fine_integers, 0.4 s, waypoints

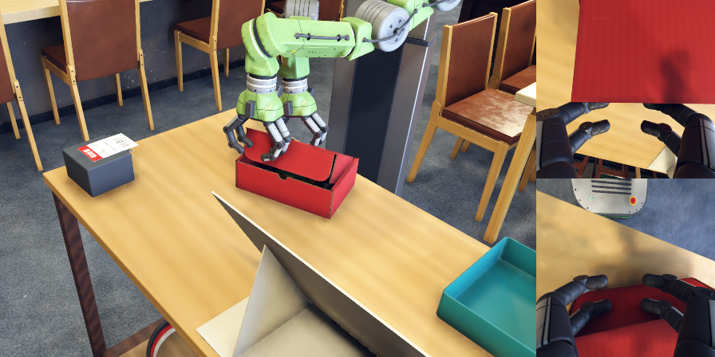R 384 -38 40, 9 20 -98, -2 98 20, 41, tips 19 -29 131, 18 28 131, -18 28 131, -18 -28 130. L 575 -55 115, 8 0 -100, -1 100 0, 41, tips 18 29 131, 18 -28 131, -18 -28 130, -18 29 131. Base. Camera 1378 395 672, -74 -38 -56, -48 87 4
38434,-3833,3988,-192,30385,3070,4141,1852,-2893,13061,1842,2848,13062,-1842,2789,13089,-1842,-2762,13020,57539,-5523,11529,-124,30638,7,4071,1835,2866,13124,1842,-2805,13076,-1842,-2842,13046,-1842,2870,13062,0,0,0

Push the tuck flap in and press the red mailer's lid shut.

38573,-3799,3988,-207,30367,3113,4118,1850,-2888,13062,1842,2887,13083,-1842,2715,13061,-1842,-2748,12994,56759,-5478,11155,-75,31046,108,4009,1785,2871,13048,1842,-2688,13038,-1842,-2769,12971,-1842,2863,13070,2,-3,4
